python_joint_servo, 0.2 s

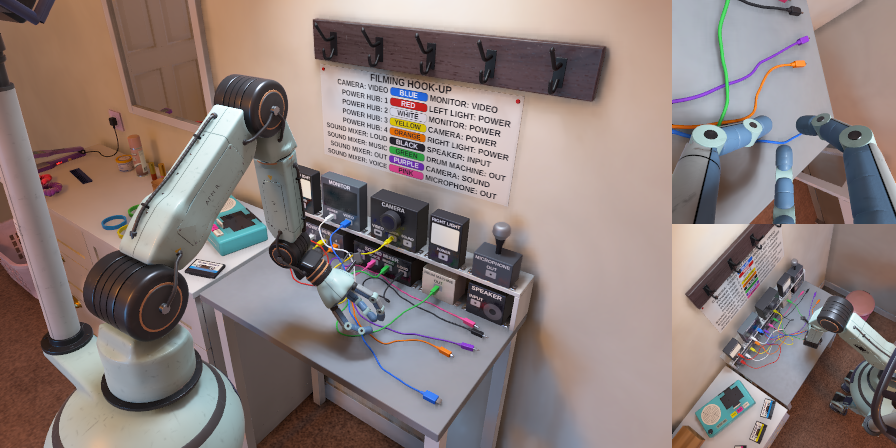R joints -6 44 126 80 -49 53, 431 -141 81, 26 -71 -65, -70 -60 38, 28, tips 0 -22 147, 19 11 146, -19 11 147. Torso joints 319. Base. Camera -289 -666 863, 65 56 -51, 64 -77 -4
arm.servo_j([-0.101, 0.776, 2.201, 1.402, -0.852, 0.927])
arm.gripper.move(0.028)
arm.move_thumb(0.000, -0.022, 0.147)
arm.move_index(0.019, 0.011, 0.146)
arm.move_middle(-0.019, 0.011, 0.147)
torso.move(0.319)
base.move(0.000, 0.000, 0.000)

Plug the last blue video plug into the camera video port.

arm.servo_j([0.003, 0.798, 2.175, 1.437, -0.835, 0.918])
arm.move_index(0.019, 0.010, 0.146)
